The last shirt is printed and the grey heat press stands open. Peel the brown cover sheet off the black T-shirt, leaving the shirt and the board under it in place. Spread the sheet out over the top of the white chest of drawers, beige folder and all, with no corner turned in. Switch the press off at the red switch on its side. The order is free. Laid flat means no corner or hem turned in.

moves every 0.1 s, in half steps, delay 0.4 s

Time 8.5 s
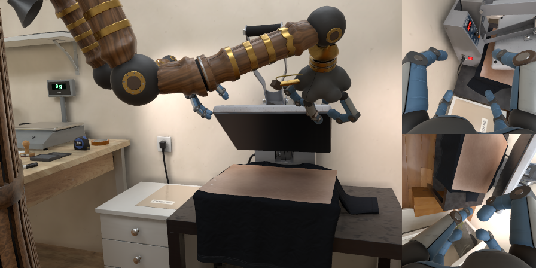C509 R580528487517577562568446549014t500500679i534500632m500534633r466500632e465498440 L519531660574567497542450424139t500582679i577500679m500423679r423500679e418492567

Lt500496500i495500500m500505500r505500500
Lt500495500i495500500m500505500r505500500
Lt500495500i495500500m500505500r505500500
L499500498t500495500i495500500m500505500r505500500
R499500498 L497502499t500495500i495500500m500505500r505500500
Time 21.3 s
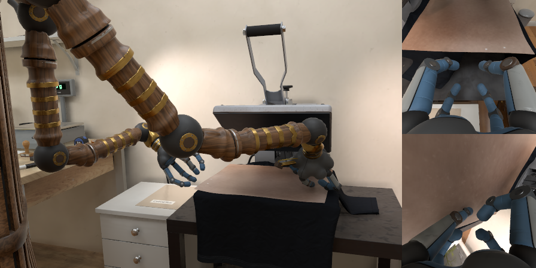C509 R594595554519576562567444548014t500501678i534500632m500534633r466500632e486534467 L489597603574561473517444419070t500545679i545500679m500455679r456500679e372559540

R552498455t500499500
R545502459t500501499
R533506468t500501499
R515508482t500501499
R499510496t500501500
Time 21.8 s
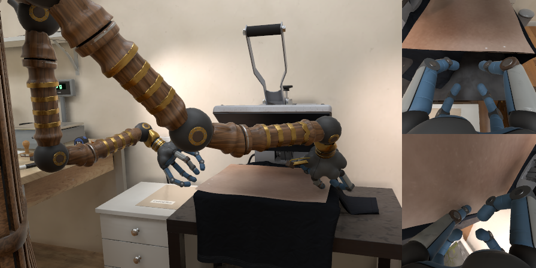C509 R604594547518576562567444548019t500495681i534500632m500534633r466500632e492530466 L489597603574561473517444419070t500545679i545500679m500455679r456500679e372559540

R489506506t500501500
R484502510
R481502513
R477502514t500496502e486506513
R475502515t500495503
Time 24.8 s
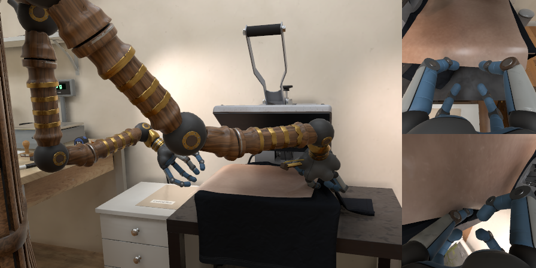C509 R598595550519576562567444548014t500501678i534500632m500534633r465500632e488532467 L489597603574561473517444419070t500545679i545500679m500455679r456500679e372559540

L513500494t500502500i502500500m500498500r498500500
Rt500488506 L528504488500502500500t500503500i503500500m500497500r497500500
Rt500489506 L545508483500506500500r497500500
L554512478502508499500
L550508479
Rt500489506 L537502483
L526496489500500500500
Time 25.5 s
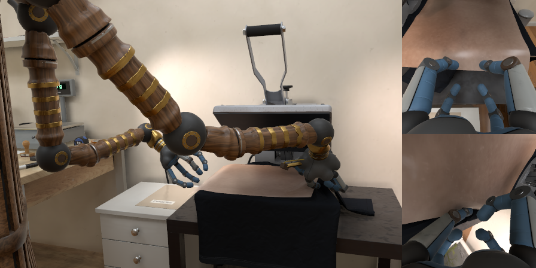C509 R598595550519576562567444548015t500500678i534500632m500534633r465500632e488532467 L493598602574561472516444419074t500547679i547500679m500453679r453500679e374559541

L516494492t500498500i497500500m500503500r503500500
L511492494t500496500i494500500m500505500r505500500
L507490496t500496500m500505500r505500500
L505490496t500496500i494500500m500505500r505500500
L503492497t500496500i494500500m500505500r505500500
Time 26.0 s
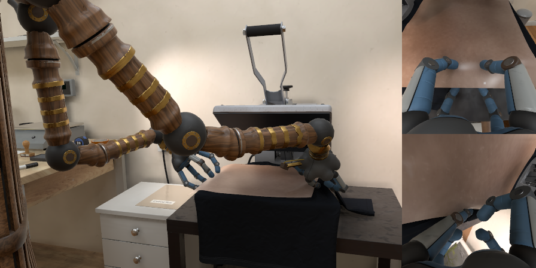C509 R598595550519576562567444548014t500501679i534500632m500534633r465500632e488532467 L505599598573561470513444418076t500548679i547500679m500453679r452500679e381559543

L504492499t500496500i494500500m500505500r505500500
L502492499t500496500i494500500m500505500r505500500
Rt500487506 L501492497t500496500i494500500m500505500r505500500
L501494497t500496501i494500500m500505500r505500500
L499494498t500496501i494500500m500505500r505500500
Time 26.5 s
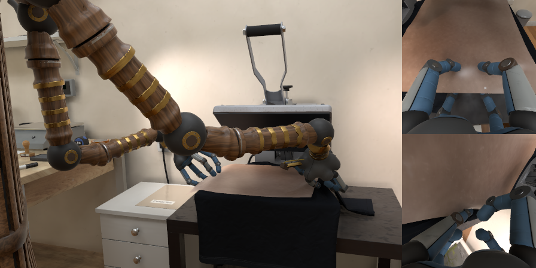C509 R598595550519576562567444548014t500501679i534500632m500534633r465500632e488532467 L506598597573561470513444418061t500541679i539500679m500460679r460500679e382558543

Lt500495500i494500500m500506500r505500500
L500496500t500494500i494500500m500506500r505500500
Lt500494500i494500500m500506500r505500500
Rt500486505 L497498499t500494500i494500500m500506500r506500500
Lt500494500i493500500m500506500r506500500
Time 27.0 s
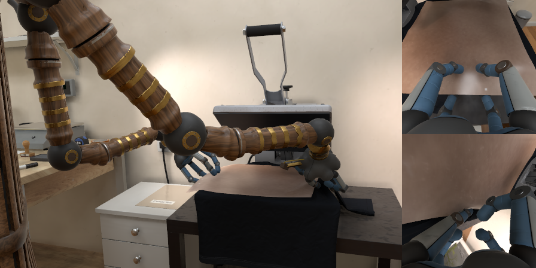C509 R598595550519576562567444548014t500501679i534500632m500534633r465500632e488532467 L507596597573561470513444418047t500535679i530500679m500468679r467500679e382558543

L497498499t500494499i493500499m500506499r506500499
R496506499 L498498501t500494499i493500499m500506499r506500499
L496498501t500495500i494500500m500506500r505500500
Rt500489506 Lt500496500i494500500m500505500r504500500
L497496499t500496500i494500499m500505500r505500500
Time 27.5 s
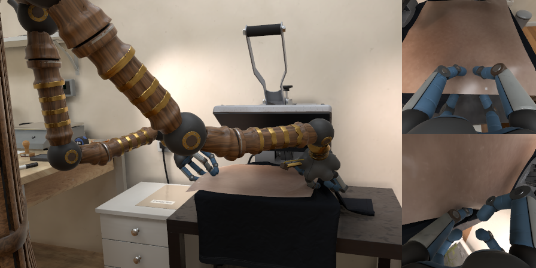C509 R598595550519576562567444548015t500500678i534500632m500534633r465500632e488532467 L507596597573561470513444418029t500525679i521500680m500476679r475500679e382558543

Rt500490506 Lt500495500i493500499m500506500r505500500
L497498499t500495500i494500500m500506500r505500500
Rt500490506 L497498499t500495500i493500501m500507499r505500500
L497496499t500494500i492499500m501508499r506500500
Rt500490505 Lt500494499i491499498m501510499r506500499
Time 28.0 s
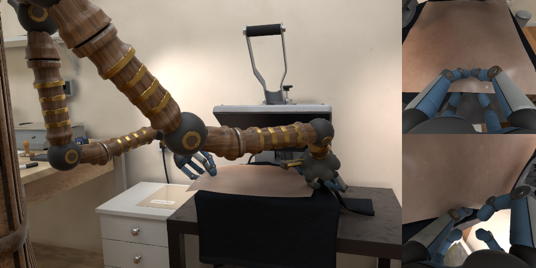C509 R598595550519576562567444548016t500499678i534500632m500534633r465500632e488532467 L506595597573561470513444418013t500517679i512500679m500484679r483500679e382558543

L498498501t500492498m502511499r507500499
Rt500489505 L498498501t500491498i494499497m502505496r509500500
Lt500490498r510501500
L497498499t500490498i493499497m502506495r511501497
Rt500488505 Lt500488493i481500491m501522493r520502491
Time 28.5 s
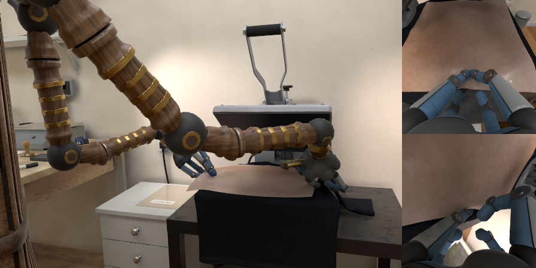C509 R598595550519576562567444548014t500501679i534500632m500534633r465500632e488532467 L506595597573561470513444418007t500513681i510501683m498487683r487500681e382558543

Lt500481487i469500483m501532486r531502483
L499498498t500476483i461500476m501540477r540503476
Lm501540476
Rt500489506
hold
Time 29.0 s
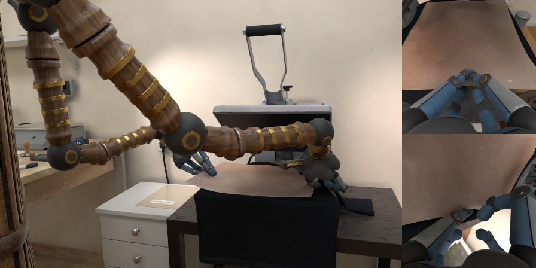C509 R598595550519576562567444548014t500500678i534500632m500534633r465500632e488532467 L505595597573561470513444418002t500510682i510500684m499488684r488498684e382558543

hold
Rt500490505
hold
Lt500474484
hold
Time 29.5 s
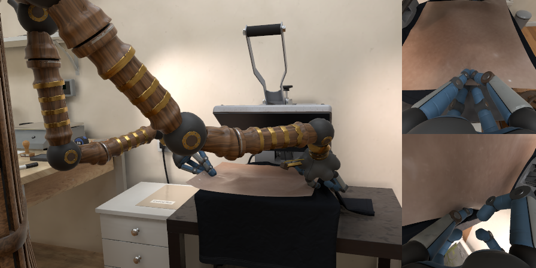C509 R598595550519576562567444548015t500500678i534500632m500534633r465500632e488532467 L505595597573561470513444418000t500511682i510503684m499492683r490501684e382558543

Lr538500477
hold
hold
hold
hold
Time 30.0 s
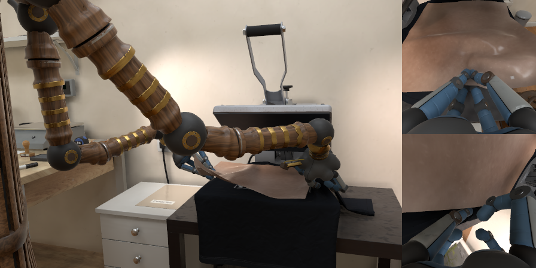C509 R598595550519576562567444548014t500500678i534500632m500534633r465500632e488532467 L505595597573561470513444418000t500511682i510503684m500491683r490500684e382558543

hold
hold
hold
hold
Rt500490505
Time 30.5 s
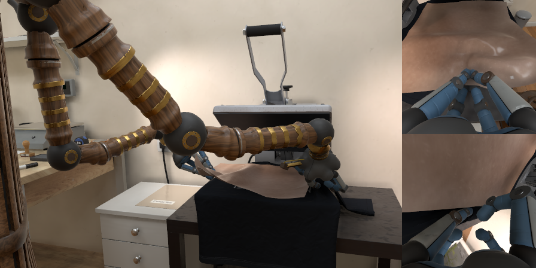C509 R598595550519576562567444548014t500500678i534500632m500534633r465500632e488532467 L505595597573561470513444418000t500511682i510503684m500492683r490500683e382558543

hold
hold
hold
hold
hold
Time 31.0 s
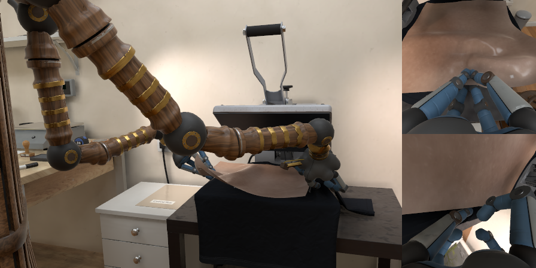C509 R598595550519576562567444548014t500500678i534500632m500534633r465500632e488532467 L505595597573561470513444418000t500511682i510503684m500492683r490500683e382558543

hold
hold
hold
hold
hold
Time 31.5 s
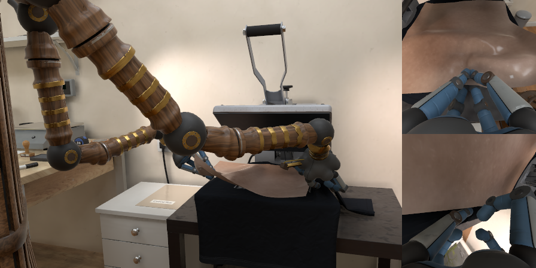C509 R598595550519576562567444548014t500501678i534500632m500534633r465500632e488532467 L505595597573561470513444418000t500511682i511503684m501492683r491500683e382558543

hold
hold
hold
R501506496 L496496499
R508506491 L492492501
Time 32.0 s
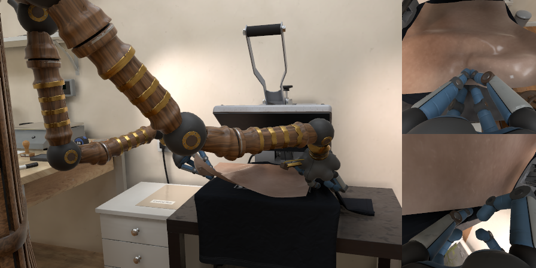C509 R598595550519576562567444548014t500501678i534500632m500534633r465500632e488532467 L505595597573561470513444418000t500511682i511503684m501492683r491500683e382558543

R516506484 L488488502
R521508480 L482484502501500502500
R522508478 L465474501510500509500
R524506477 L448464501518500517500
R523496480 L439458500524500521500
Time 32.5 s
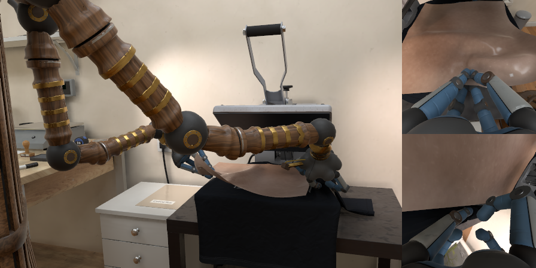C509 R599595549519576562567444548015t500500678i534500632m500534633r465500632e489532467 L504594598573561470513444418000t500511682i511503684m501492683r491500683e381559543

R516484480 L436458498525502523500
R504474461 L436464498523502524500
R490466440t500496502 L437470502525504523500
R475466420t500505498 L446478502527508523500
R466472406t500508496 L456484502527510523500
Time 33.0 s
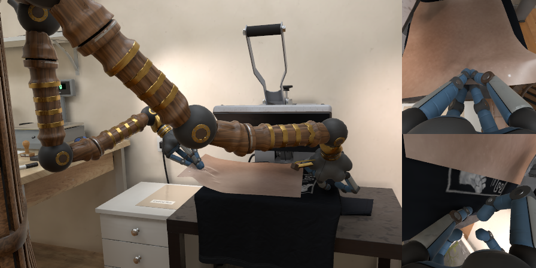C509 R606594544518576562567444548018t500497680i534500632m500534633r465500632e495528466 L491586599564574480520459411000t500512682i511504684m501492683r491500683e376559541

R465478396t500507496 L461490503527512524500
R465478396t500504498 L461492503527512524500
R465478398 L461492505527512523500
R465478398 L458494506527512523500
R463478398 L456496507527512524500
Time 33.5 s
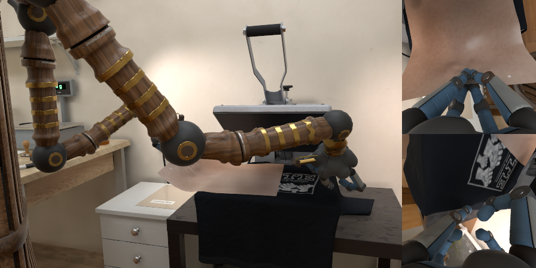C509 R601587524519576562567444548017t500498680i534500632m500534633r466500632e487537458 L476580600547588497520485403000t500512682i511504684m501492683r491500683e371559539

R464478400 L456498507527512524500
R471482421 L455500505529512522500e472496503
R481486443 L451500504527512523500
R490492470 L451502506524516521500
L454504507521522518500
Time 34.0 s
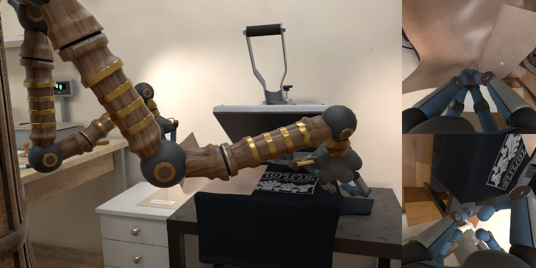C509 R592581497519576562567444548015t500500679i534500632m500534633r465500632e477546447 L465579603528595516509514401000t500512682i511504684m502492683r491500683e368558539

R498498501 L456506507517526518500
L455506505512528517500
L453508505512530517500
L454508507512530517500
L451508506512530517500
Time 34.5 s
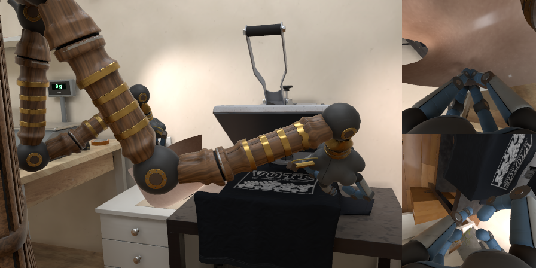C509 R588579486519576562567444548015t500500679i534500632m500534633r465500632e474548442 L452579605515593534488536407000t500512682i511504684m502492683r492500683e358557539

L451512506511530515500
L451512506511530515500e431474515
L451512506511530515500e430472518
L451512506511530515500
L449512507512530517500
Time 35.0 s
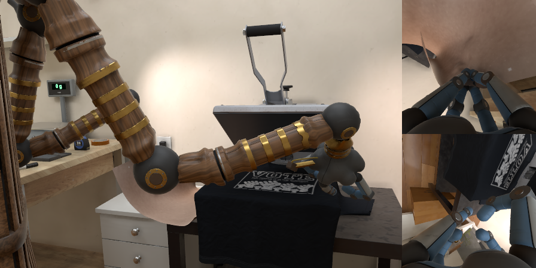C509 R588579486518576562568444548015t500500679i534500632m500534633r465500632e474548442 L439582607510591541457541420001t500512682i511505684m503491683r492499683e343554539

L449512505512530517500
L453512503511530515500
L461508505510524511500
L473504503507516508500
L485502501503508503500
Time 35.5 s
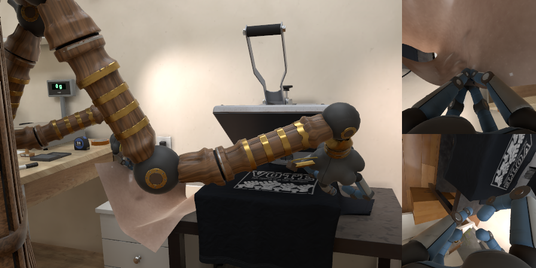C509 R588579486518576562567444548015t500500679i534500632m500534633r465500632e474548442 L426585609509587548430540441001t500512682i511505684m503491683r492499683e324545543

hold
hold
L499496498
hold
hold
